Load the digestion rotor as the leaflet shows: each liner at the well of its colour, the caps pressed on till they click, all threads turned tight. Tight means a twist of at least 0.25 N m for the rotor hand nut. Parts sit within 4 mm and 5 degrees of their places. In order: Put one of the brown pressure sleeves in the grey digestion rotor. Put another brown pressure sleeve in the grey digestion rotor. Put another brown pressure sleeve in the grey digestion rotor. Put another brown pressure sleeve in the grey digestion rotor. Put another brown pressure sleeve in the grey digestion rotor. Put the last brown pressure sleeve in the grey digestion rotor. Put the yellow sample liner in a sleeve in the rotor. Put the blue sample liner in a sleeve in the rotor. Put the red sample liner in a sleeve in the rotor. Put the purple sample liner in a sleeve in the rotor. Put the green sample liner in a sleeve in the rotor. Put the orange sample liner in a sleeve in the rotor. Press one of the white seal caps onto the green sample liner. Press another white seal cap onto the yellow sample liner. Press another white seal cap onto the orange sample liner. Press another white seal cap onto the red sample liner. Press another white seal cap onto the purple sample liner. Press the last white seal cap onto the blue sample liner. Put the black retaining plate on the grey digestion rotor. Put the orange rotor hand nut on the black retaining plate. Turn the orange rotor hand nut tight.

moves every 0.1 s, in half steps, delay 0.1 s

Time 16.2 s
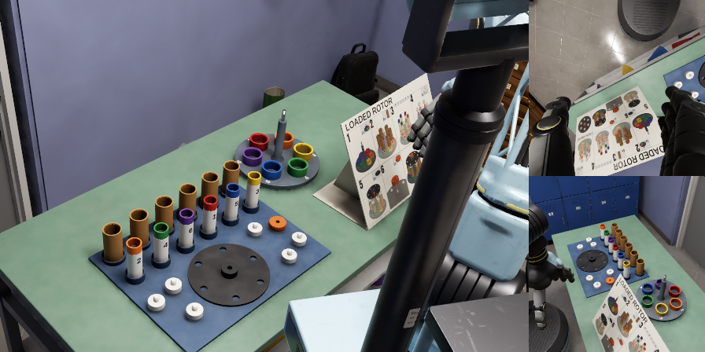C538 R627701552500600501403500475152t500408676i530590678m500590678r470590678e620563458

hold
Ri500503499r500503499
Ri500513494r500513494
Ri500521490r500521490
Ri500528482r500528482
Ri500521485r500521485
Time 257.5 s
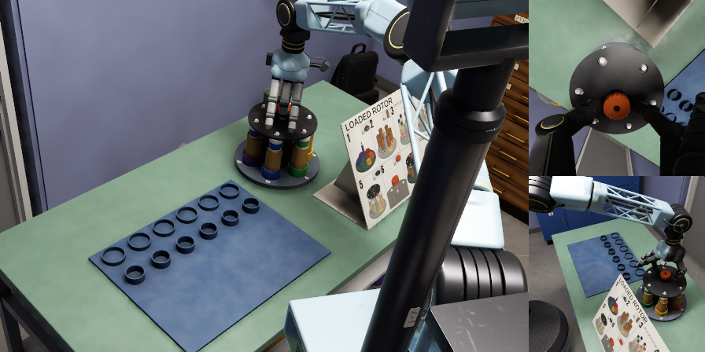C538 R534735624500600500489500401052t500461676i530625657m500536678r470625657e586632527

hold
hold
Rt500504500m500496500
Rt500505500m500495500
Rt500505500m500495500
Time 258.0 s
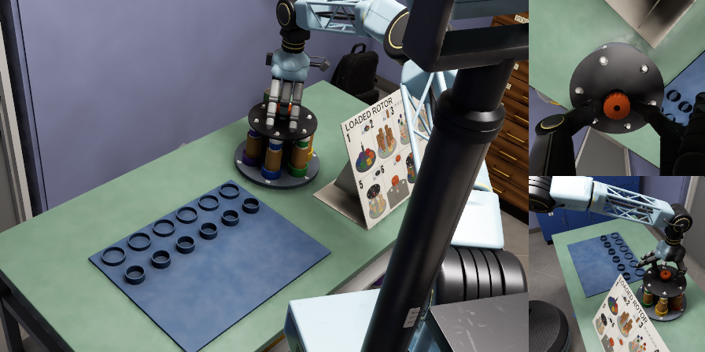C538 R534735624500600500489500401051t500462676i530625657m500536678r470625657e586632527

Rt500505500m500495500
Rt500505500m500495500
Rt500505500m500495500
Rt500501500m500499500
Rt500508498i500497502m500487496r500498502
Rt500516495i500494506m500475491r500495505
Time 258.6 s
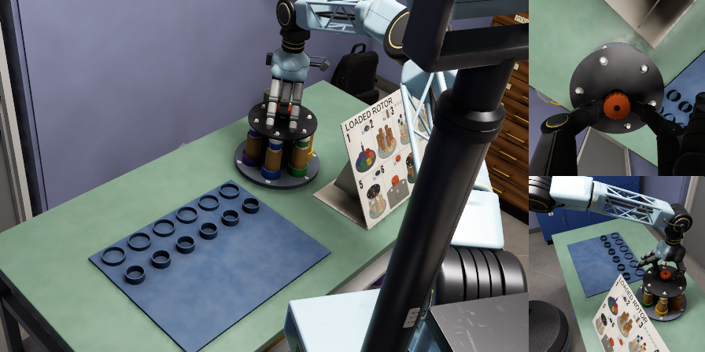C538 R534734624500600500489500401038t500468676i530625657m500530679r470625657e586632527

Rt500522492i500493506m500467486r500492507
R500500500500508500500i500492506m500469487r500492507
R500500500500524500500t500522492i500492506m500468487r500492506
R500498500500548500500t500521493i500492506r500491506
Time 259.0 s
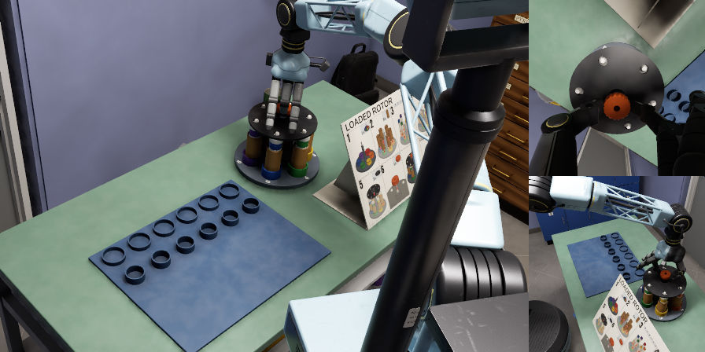C538 R534735624500600500487500401035t500470676i530618663m500528678r470618663e586632527

R500498498500570500500i500492505r500493505
R500498498500584500500i500492505r500492505
R500498498500588498500i500492505r500492505
R500498498500590498500i500492505r500494504
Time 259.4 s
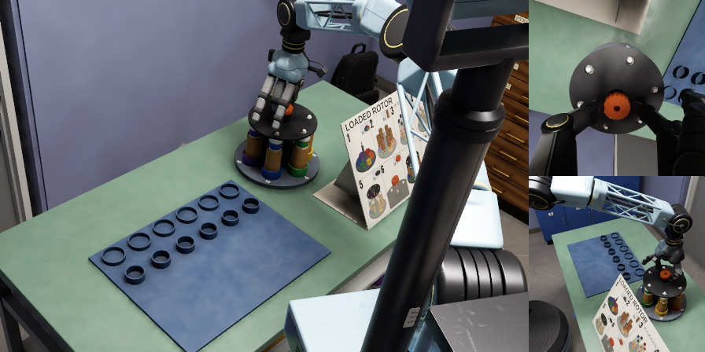C538 R534735624500600500444500417035t500470675i530608670m500528678r470609669e583630526

R500498496500590500500i500492505r500495503
R500498496502590500500
R500498496500590498500i500497501r500499500
R500498496500590498500r500499500
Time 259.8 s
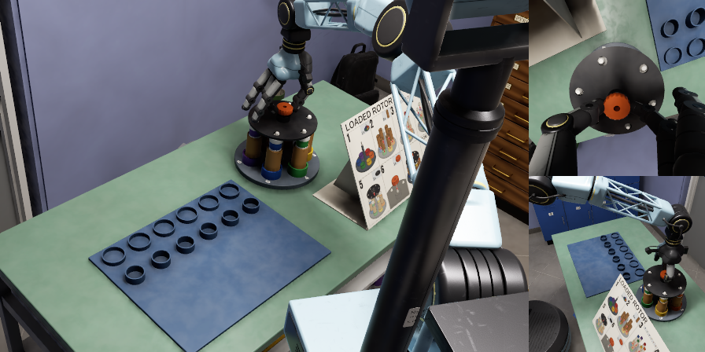C538 R534735624500600500405500469035t500470676i530599675m500528678r470602674e579628525

R500498496500590500500
R501498494500590500500i500497501r500497501
R498498496500590500500r500496502
R498498496500590498500
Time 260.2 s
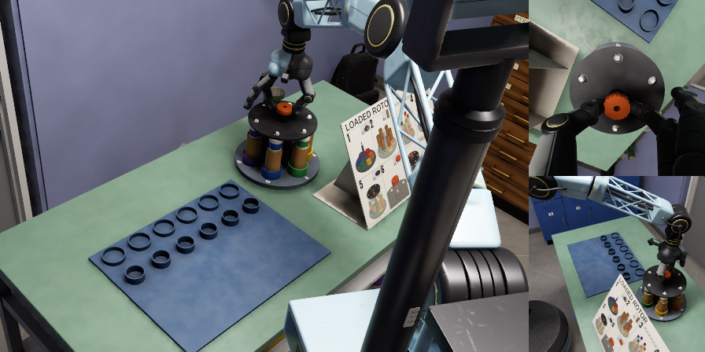C538 R534735624500600500406500534035t500470676i530597675m500528678r470600674e574626523

R498498496500590498500r500496502e480494494
R498498496500590500500
R498498496500590500500
R496498496500590500500
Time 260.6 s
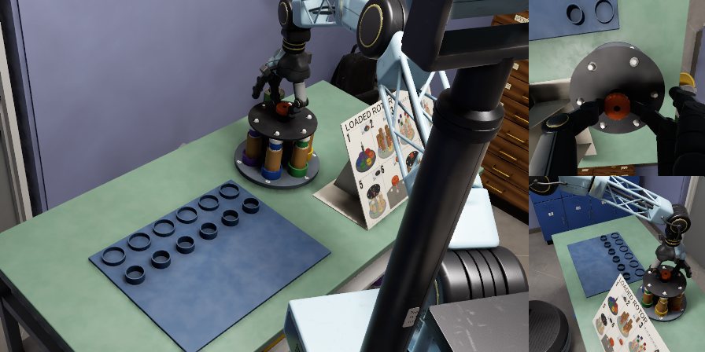C538 R534735624500600500447500585035t500470676i530595676m500528678r470596676e570625522

R496498496500590500500
R496498496500590500500
R496498498498590500500
R496498498498588500500
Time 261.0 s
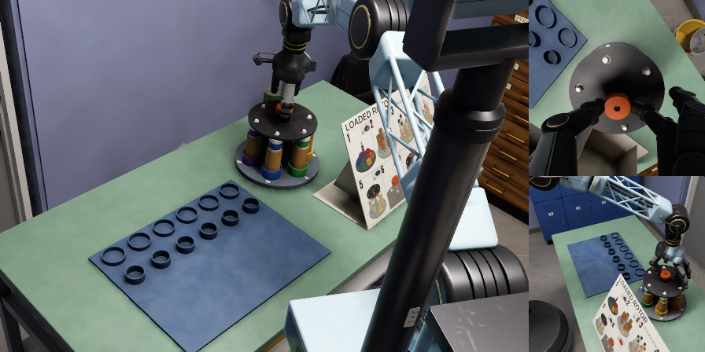C538 R534735624499600501511500599035t500470676i530595676m500528678r470595676e565624520

R496498498500588500500
R496498498500590498500
R496498498500590500500
R496498500500590500500
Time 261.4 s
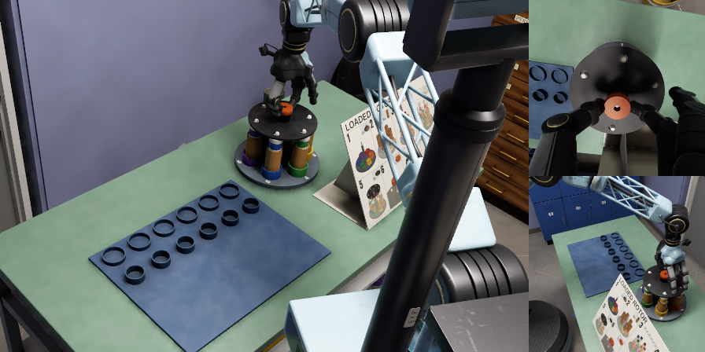C538 R534735624500600500569500572035t500470676i530595676m500528678r470595676e559624519

R496498500500590500500
R496498500500590500500
R498498500500590500500
R498498500500590500500
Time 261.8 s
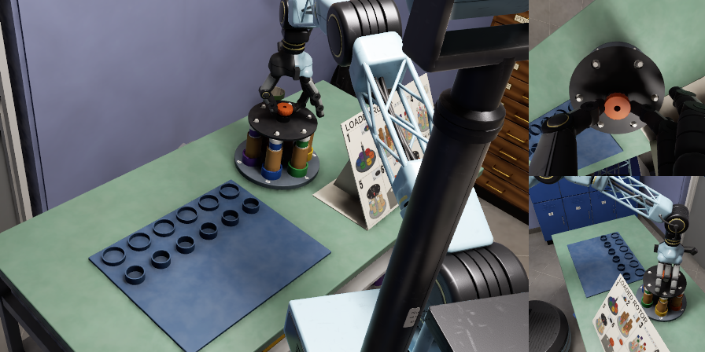C538 R534735624500600500599500514035t500470676i530595676m500528678r470595676e554625518

R498498500500590500500
R498498500500588498500
R498498500500584498500
R500498500502568500500
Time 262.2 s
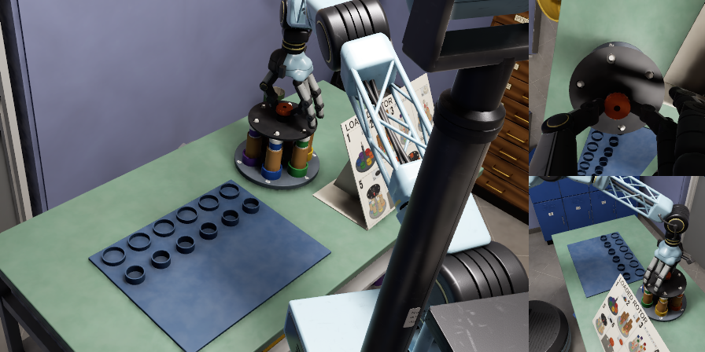C538 R534735624500600500587500450035t500470676i530595676m500528678r470595676e549626517

R500498500502548500500
R500498500500526500500
hold
hold
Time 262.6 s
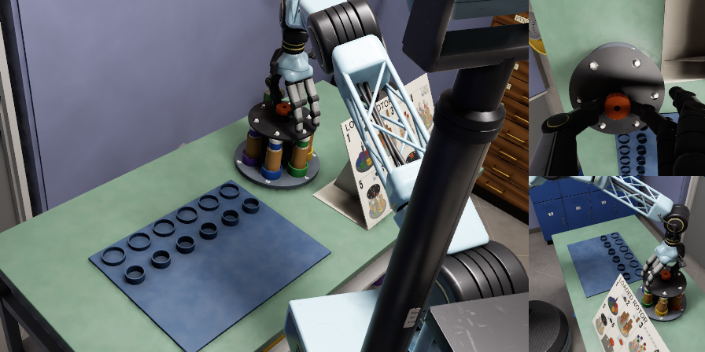C538 R534735624500600500562500422035t500470676i530595676m500528678r470595676e546627516

Rt500516495m500475491
Rt500505499m500491498
Rt500499500m500500501
Rm500501500
Rt500499500
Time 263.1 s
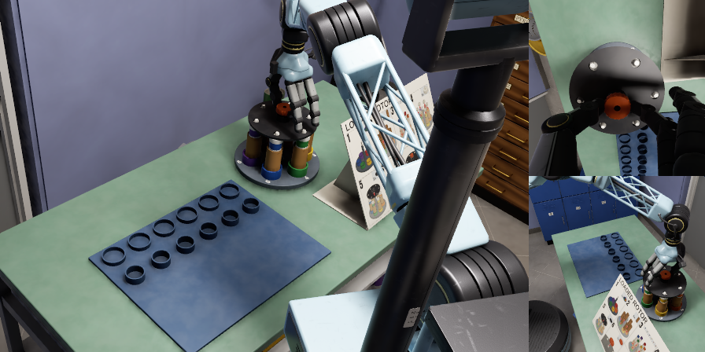C538 R534735624500600500562500422037t500469676i530595676m500530678r470595676e546627516

Rm500500499
Rt500497499m500502499
Rt500493500i500510495m500506500r500510495
Rt500492500i500517491m500506500r500517491
Rt500495500i500517490m500504500r500521487
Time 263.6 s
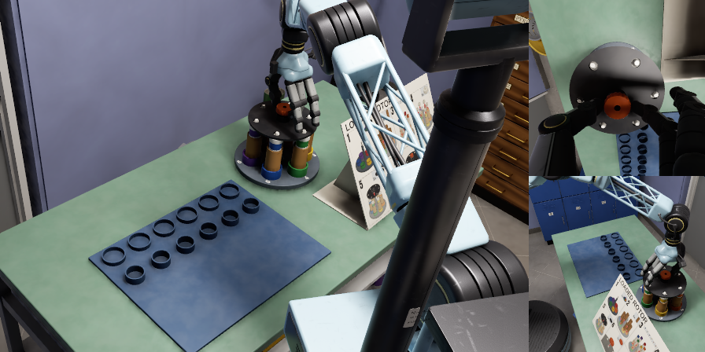C538 R534735624500600500562500422046t500465676i530599674m500534678r470600674e546627516

R500498500500498500500t500498500i500516489m500501500r500518487
R500500500500490500500i500514489r500511491
R500500500500476500500i500511491r500510491
R500500500500450500500i500507494r500508493
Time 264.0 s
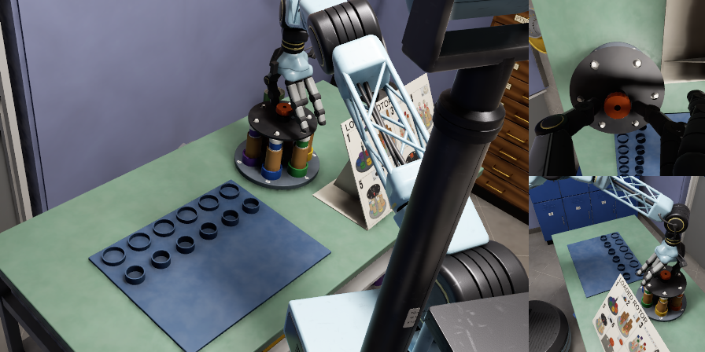C538 R534735624500600500566500425051t500461676i530619661m500536678r470617664e546627516

R500498500500428500500i500504497r500507494
R500498498500414500500
R500500498500408502500
R500500498500406502500r500503497
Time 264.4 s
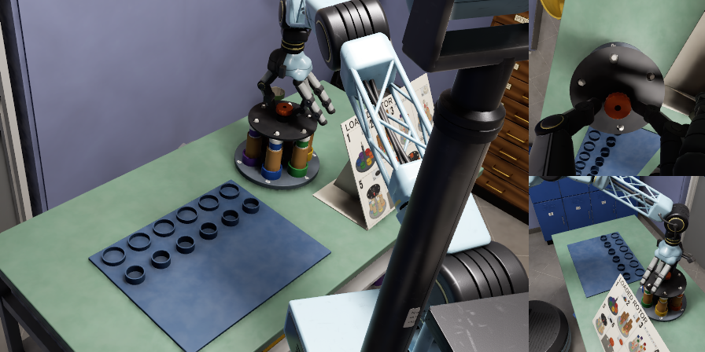C538 R533735624500600501595500470051t500461676i530625657m500536678r470623659e549626517

R502500500500408500500
R500500500500408500500
R500500498498408500500r500503497
R500500498498406500500r500504496
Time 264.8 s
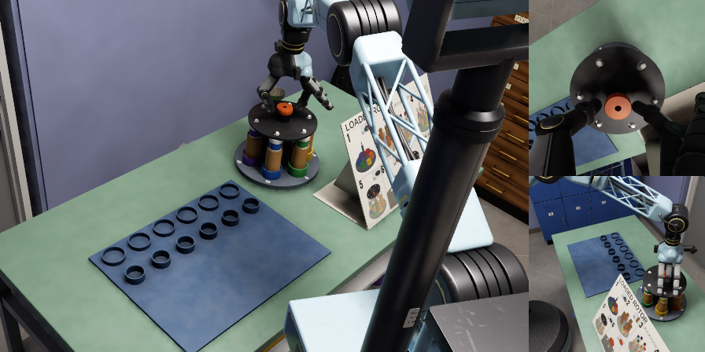C538 R533735624500600501593500537051t500461676i530625657m500536678r470621660e554624518

R500500498500406502500
R500498498500408502500
R502498500500408500500r500503497
R500500500500408500500
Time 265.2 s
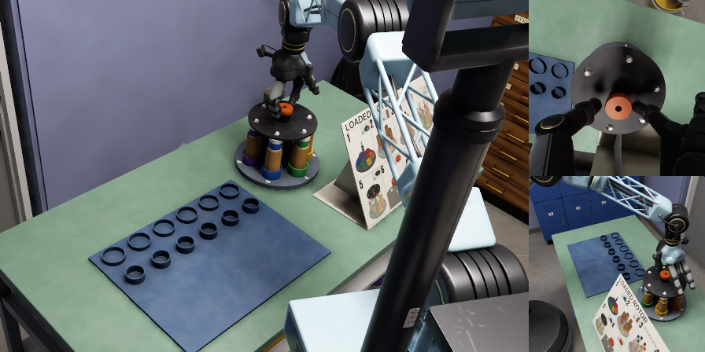C538 R534735624500600500548500588051t500461676i530624657m500536678r470622660e560624519

R500500498500408500500e533502511
R502500498498408500500
R504498500498408502500r500503497
R500500500500408502500
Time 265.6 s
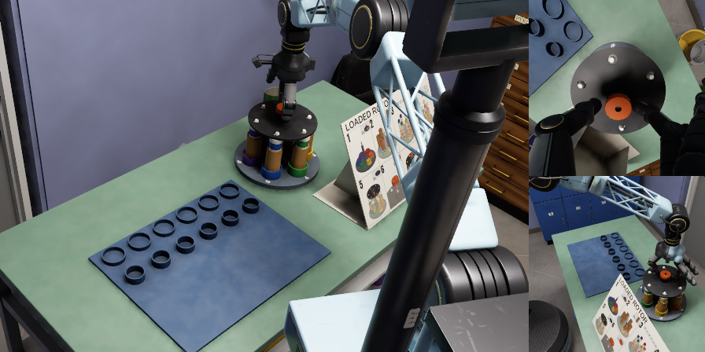C538 R534735624500600500482500598051t500461676i530624657m500536678r470621660e566624521

R500500500500408500500
R502500498500406500500r500503497
R502502500498406500500
R502500500498408500500r500503497
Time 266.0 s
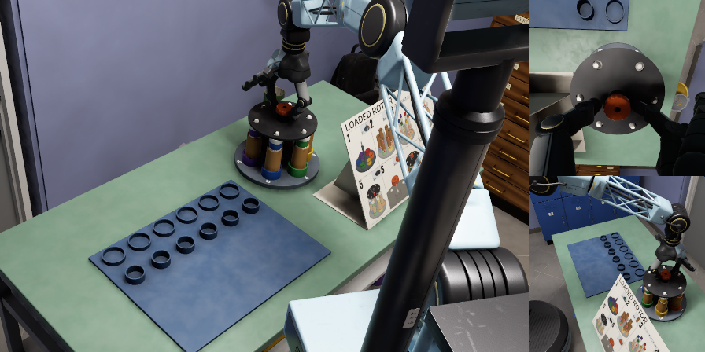C538 R534735624500600500424500564051t500461676i530624657m500536678r470619662e571625522

R502500500500410500500r500503497
R500500500500410502500r500503497
R502500500500410500500r500503497
R502500502500412500500r500503497
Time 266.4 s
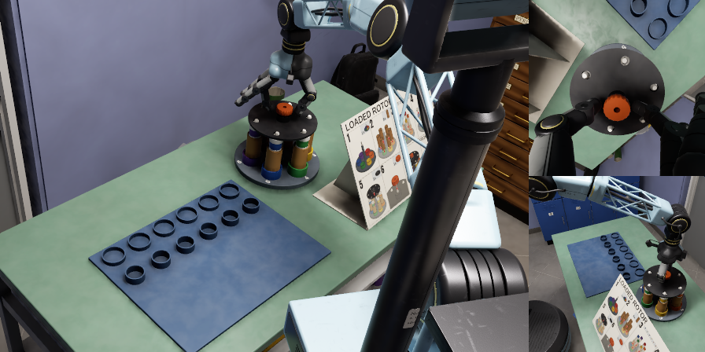C538 R534735624500600500400500503051t500461676i530624657m500536678r470617664e576627524

R500498502500412500500r500504496
R500500502500412500500
R500500500498414500500r500506495
R500500500498424500500
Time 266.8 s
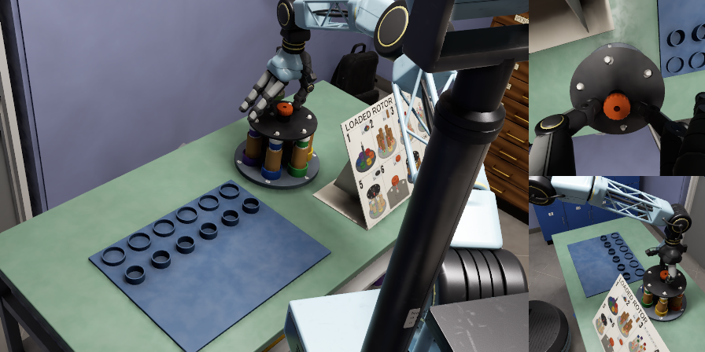C538 R534735624501600500419500442051t500461676i530624657m500536678r470615665e580628525

R500500502500436502500
R500500500500460502500r500505496
Rr500505496
R500500500r500505496
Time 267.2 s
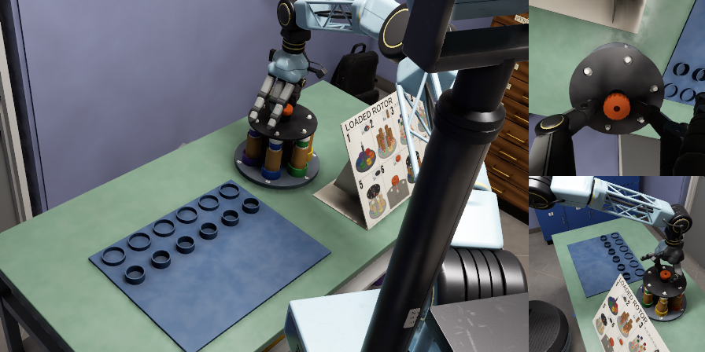C538 R534735624500600500447500415051t500461676i530624657m500536678r470619662e583630526

Rr500505496
Rt500501500m500499500
Rt500504500m500496500
Rt500505500m500495500
Rm500495500
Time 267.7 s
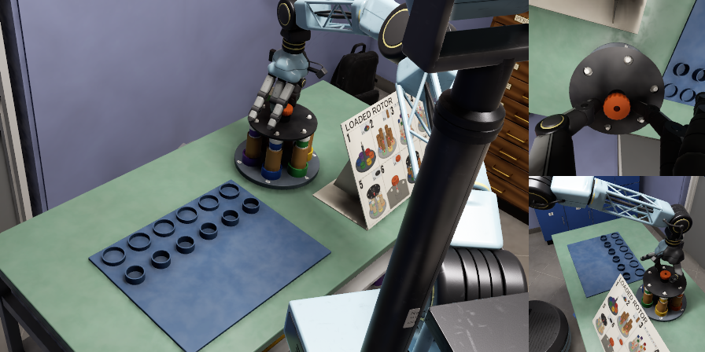C538 R534735624500600500447500415050t500462676i530624657m500535678r470623659e583631526

Rt500505500m500495500
Rt500505500m500495500
Rt500505500m500499500
Rt500505499i500499501m500491498r500501499
Rt500512496i500493506m500479493r500498502
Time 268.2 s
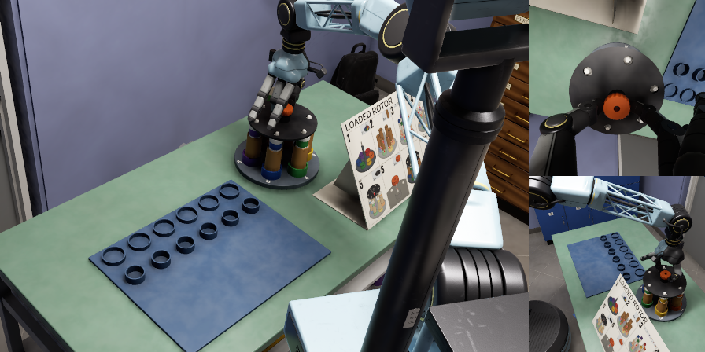C538 R534735624500600500447500415039t500468676i530624657m500531678r470623659e583631526

Rt500520493m500468487r500494505
Ri500492506m500468487r500491507
R500498500500512500500t500521493i500492506m500468488r500491507
R500498500500530500500i500492506r500493505
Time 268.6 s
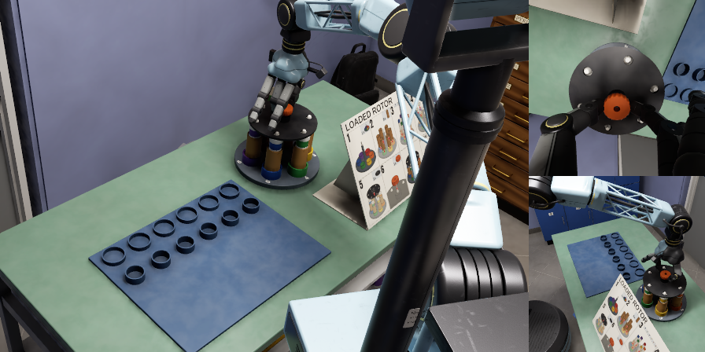C538 R534735624500600499446500416036t500469675i530617663m500528677r470614666e583631526

R500498498500554498500i500492505
R500498498500574498500i500492505r500499501
R500498498502586500500i500492505e490488495
R500498498502588500500i500492505
